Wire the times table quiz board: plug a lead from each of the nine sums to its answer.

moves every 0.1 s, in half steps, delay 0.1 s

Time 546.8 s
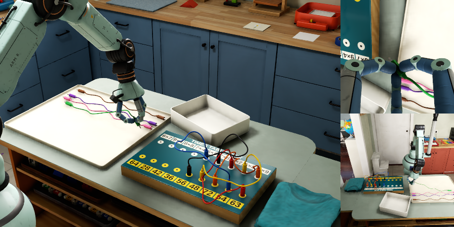C530 R470701587515597482452523585010t500489629i513505631m487505631e415584552

R532466400554534521500
R532482400555532518500
R531490406553530514500
R527498408555528513500m507498495
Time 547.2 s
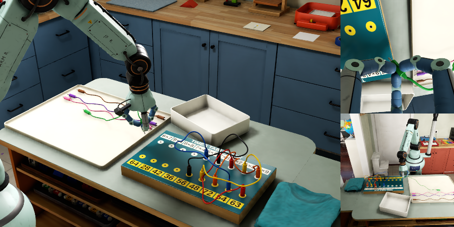C530 R476694567500598521475480595009t500489629i513505631m487505631e417573531

R528504410560528513500i493497495
R529512419556524511500
R525522437545518507500t500500501
R515530460530512504500i493498495
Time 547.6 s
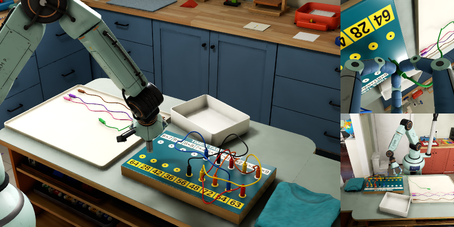C530 R482696549499581559496441581009t500489629i513505631m487505631e427574516

R507534480515506503500
R502530495507502501500
R502522499
R500510500
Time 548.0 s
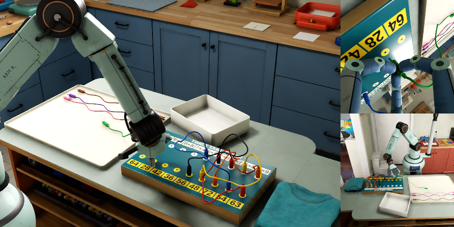C530 R484702545501573568501432573010t500489629i513505631m487505631e436581510

hold
hold
hold
R500502500497500504500
R500502500495502512500
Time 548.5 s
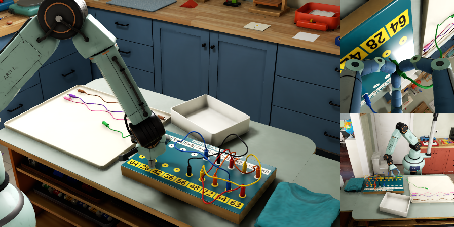C530 R484703545501573568501432573010t500489629i513505631m487505631e437582510

R500504500493502513500
R498508501
R499508503
R501506502
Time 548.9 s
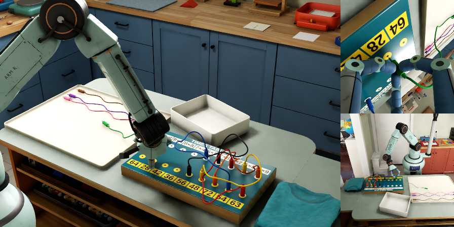C530 R483704545496576565506435576010t500489629i513505631m487505631e438583511

hold
R501504502t500499501
R501504502
R501504502
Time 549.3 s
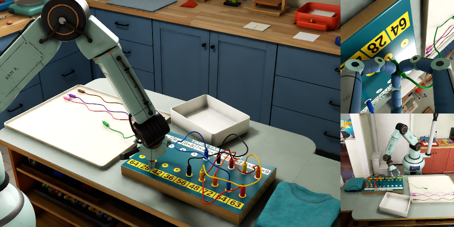C530 R484705545496576565506435576010t500489629i513505631m487505631e438584511

R500504500t500501500i492498494
R500504500
R499504498
R499506498m508498495
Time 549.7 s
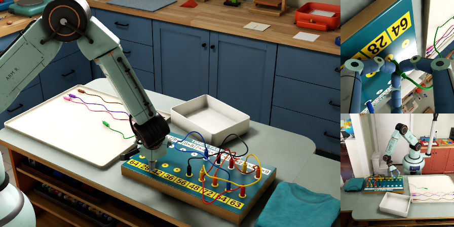C530 R484706545496576565506435576010t500488630i513505630m487505631e439584511

hold
R500502500
hold
Rm507498495
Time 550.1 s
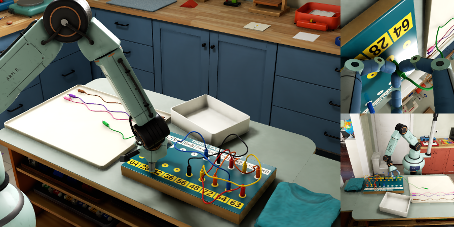C530 R484707545496576565506435576010t500488630i512505630m487505631e439585511

hold
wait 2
R500500500491500500500
R500500500481500499500
R500500500472498499500
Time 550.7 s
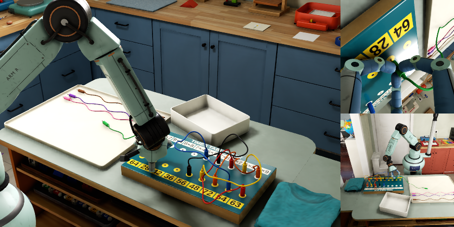C530 R484707545496577563506437577010t500488630i512504630m487505630e439584512

R500500500468498499500
R500500500465498498500
R498498501464498497500t500501499i493499497
R500498500462500498500m507498496
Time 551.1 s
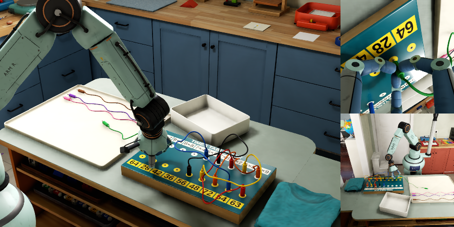C530 R484707545496590544504456590009t500489630i512504630m487505630e433580517

R501500502462500498500t500501499
R501500502471498497500
hold
R499502498496500500500
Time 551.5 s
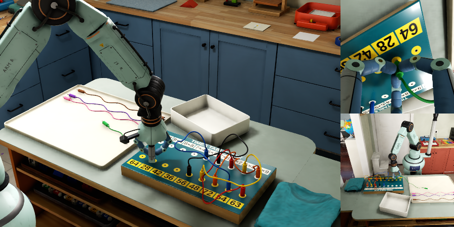C530 R484707545499598518502482598009t500490629i512504630m487505630e429578523

hold
hold
R500500500490500499500i494499497
R499500503481500499500
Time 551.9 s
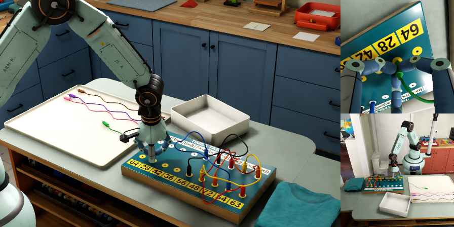C530 R484707544499598517502483598009t500490629i512504630m487505630e428578523

R499502503477498499500
R501502502477498499500m506498497
hold
R500502500496500500500i494499496
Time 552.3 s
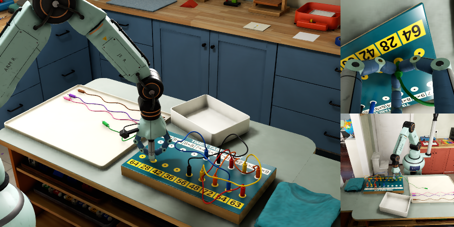C530 R484707544500600502501498600009t500489629i513504630m487505630e427578527

hold
hold
R501504502i492498495m508497495
R499504503t500502498i491497494m509497494
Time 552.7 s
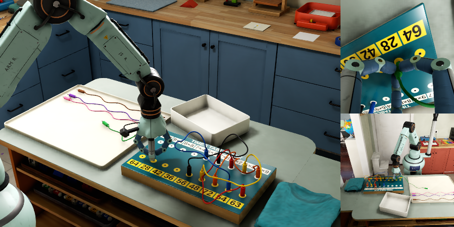C530 R484707544500600500501500600009t500489629i513505630m487505630e427579528

R500506504
R500506504i491498495
Rm509497495
R500504500
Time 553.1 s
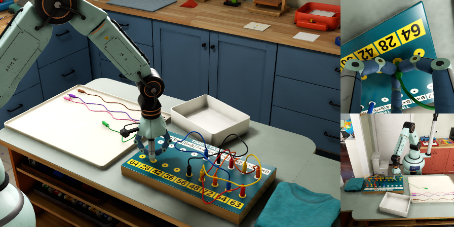C530 R484708545500600500501500600009t500490628i513504630m487505630e428579529

hold
hold
R500502500t500504498i488496493m511495493
R500500500t500510494i481492485m518491485
R499504503t500512491i478491481m521490481
